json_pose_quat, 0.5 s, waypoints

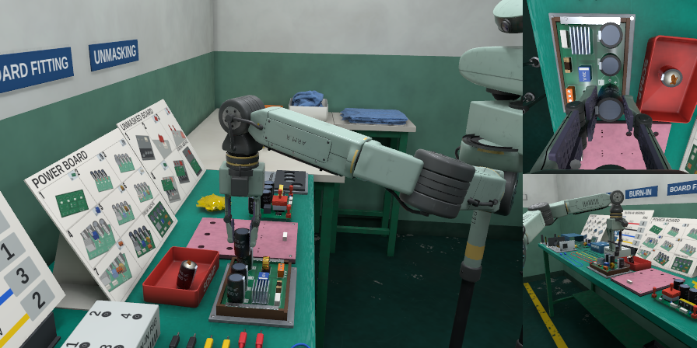R 775 -26 126, 0 0 -100, 94 -34 0, 33. Base. Camera 952 814 543, -24 -92 -32, -97 24 1
{"arm": {"position": [0.775, -0.026, 0.126], "rotation": [0.000, -0.817, -0.576, 0.000], "gripper": 0.033}, "base": [0.000, 0.000, 0.000]}

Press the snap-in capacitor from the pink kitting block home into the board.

{"arm": {"position": [0.775, -0.025, 0.085], "rotation": [-0.001, -0.819, -0.574, 0.002], "gripper": 0.001}}
